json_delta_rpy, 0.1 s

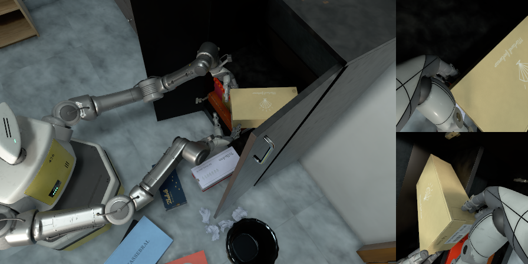R 738 410 553, -6 100 -6, 86 2 -52, 104, tips 9 -10 133, 25 113 134, 7 121 134, -11 113 131. L 738 536 559, 47 -68 -57, -28 -72 63, 104, tips 9 10 133, 24 -114 134, 6 -114 135, -11 -110 132. Camera 735 -185 1608, -9 43 -90, 97 25 2

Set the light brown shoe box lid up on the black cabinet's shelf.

{"right": {"position": {"x": 4.4, "y": -1.6, "z": -0.4}, "rotation": {"roll": -1.2, "pitch": -0.2, "yaw": -0.2}, "grip": 0.92, "middle": {"middle_x": 0.0, "middle_y": -1.5, "middle_z": 0.2}}, "left": {"position": {"x": 1.8, "y": -2.3, "z": 0.3}, "rotation": {"roll": -0.4, "pitch": -0.5, "yaw": 1.4}, "grip": 0.88, "ring": {"ring_x": 0.0, "ring_y": -2.0, "ring_z": -0.7}}}
